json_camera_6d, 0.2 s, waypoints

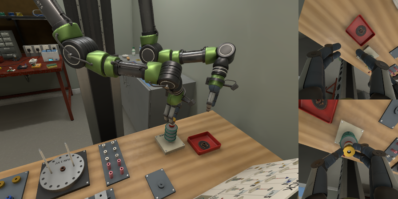R 105 85 658, -3 86 50, -61 38 -70, 19, tips 0 -18 144, 12 19 146, -12 17 146. L 286 28 693, -3 86 51, -51 42 -75, 37, tips 0 28 146, 12 -26 147, -12 -26 147. Base. Camera 561, 3 -86 -51
{"right": {"position": [0.105, 0.085, 0.658], "rotation": [0.794, 0.331, -0.511, -0.607, 0.383, -0.696], "gripper": 0.019, "thumb": [0.000, -0.018, 0.144], "index": [0.012, 0.019, 0.146], "middle": [-0.012, 0.017, 0.146]}, "left": {"position": [0.286, 0.028, 0.693], "rotation": [0.861, 0.279, -0.426, -0.508, 0.424, -0.750], "gripper": 0.037, "thumb": [0.000, 0.028, 0.146], "index": [0.012, -0.026, 0.147], "middle": [-0.012, -0.026, 0.147]}, "base": [0.000, 0.000, 0.000]}

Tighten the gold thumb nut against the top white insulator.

{"right": {"position": [0.105, 0.084, 0.656], "rotation": [0.403, 0.474, -0.783, -0.915, 0.180, -0.362], "gripper": 0.005, "thumb": [0.000, 0.007, 0.132], "index": [0.012, -0.003, 0.138], "middle": [-0.012, -0.002, 0.138]}, "left": {"position": [0.286, 0.028, 0.693], "rotation": [0.861, 0.279, -0.426, -0.508, 0.423, -0.750], "gripper": 0.037, "thumb": [0.000, 0.027, 0.146], "index": [0.012, -0.026, 0.147], "middle": [-0.012, -0.026, 0.147]}, "base": [0.000, 0.000, 0.000]}
